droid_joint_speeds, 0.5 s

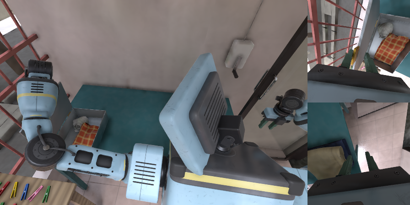R joints 131 69 -66 121 106 -112 56, 422 -333 903, 0 0 -100, 1 -100 0, 40. L joints 65 121 -19 76 91 -97 -25, 296 769 1039, -2 43 -90, 5 -90 -43, 35. Torso joints 231. Base. Camera -108 203 1569, 67 8 -74, 14 -99 2

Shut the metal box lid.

[0.00, 0.00, 0.00, 0.00, 0.00, 0.00, 0.00, 0.64, 0.27, 0.11, -0.15, 0.68, -0.01, -0.03, 0.50, 0.68, 0.000, 0.000, 0.000, 0.000]
